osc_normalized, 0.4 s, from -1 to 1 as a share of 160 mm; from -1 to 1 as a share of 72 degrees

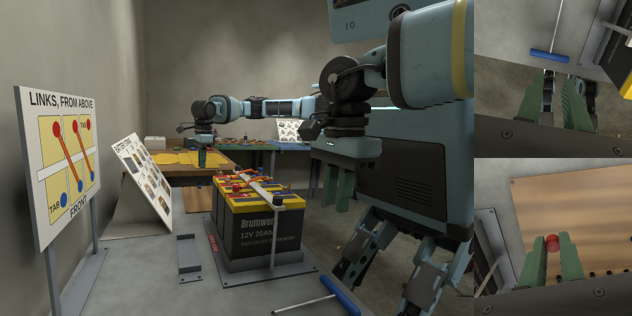R 493 -449 159, 1 -1 -100, -5 -100 1, 16. L 416 105 208, -5 0 -100, -16 -99 1, 22. Base. Camera 751 364 352, -44 -88 -19, -90 44 5

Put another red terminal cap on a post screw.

[0.021, 0.500, 0.308, 0.001, 0.004, 0.007, 1.00, 0.000, 0.000, 0.000, 0.000, 0.000, 0.000, 0.60, 0.000, 0.000, 0.000]
